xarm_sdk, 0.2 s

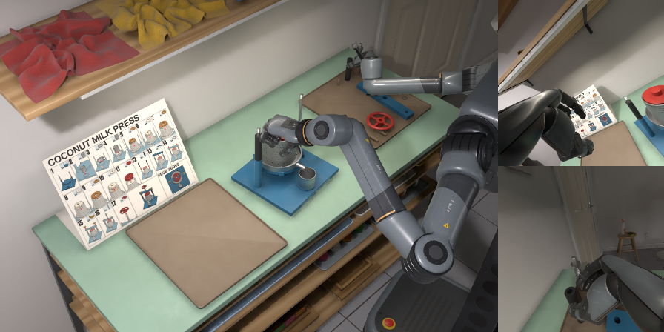R 675 -423 873, 74 -17 -65, -22 -97 0, 32, tips 17 22 124, 26 71 124, 6 71 124, -13 40 67. L 489 399 1163, 34 0 -94, -94 0 -34, 24, tips 17 -18 124, 26 -74 125, 6 -44 75, -13 -40 66. Base. Camera -144 1377 2236, 42 -57 -70, -81 -59 0
right.set_servo_cartesian([674.8, -423.3, 872.8, 179.9, -49.7, -12.9])
right.set_gripper_position(284)
right.move_thumb(16.9, 22.3, 123.7)
right.move_index(25.7, 70.8, 124.3)
right.move_middle(5.6, 71.0, 124.4)
right.move_ring(-13.1, 40.3, 66.7)
left.set_servo_cartesian([489.3, 399.0, 1162.5, -160.2, 0.0, -90.2])
left.set_gripper_position(212)
left.move_thumb(16.7, -18.4, 123.6)
left.move_index(26.0, -73.9, 124.8)
left.move_middle(5.6, -43.9, 74.9)
left.move_ring(-13.1, -40.4, 66.4)
base.move(0.0, 0.0, 0.0)

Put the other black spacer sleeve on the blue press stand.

right.set_servo_cartesian([686.1, -425.0, 863.7, 180.0, -49.7, -12.9])
right.move_thumb(16.8, 22.4, 123.7)
right.move_index(25.8, 70.8, 124.4)
right.move_middle(5.6, 71.4, 125.1)
right.move_ring(-13.2, 40.3, 66.8)
left.set_servo_cartesian([489.2, 399.1, 1162.4, -160.2, 0.0, -90.2])
left.set_gripper_position(217)
left.move_thumb(16.8, -17.8, 123.6)
left.move_index(25.4, -73.5, 124.8)
left.move_middle(5.6, -43.9, 75.0)
left.move_ring(-13.2, -40.4, 66.5)
